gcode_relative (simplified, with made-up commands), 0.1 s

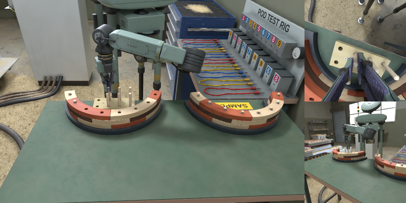R 360 -254 75, 0 0 -100, 5 100 0, 9. Base. Camera 1244 -490 636, -72 38 -58, 44 90 4

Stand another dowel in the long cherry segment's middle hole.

G91 G1 X0.0 Y0.0 Z0.0 A0.0 B0.0 C0.0 S0.0
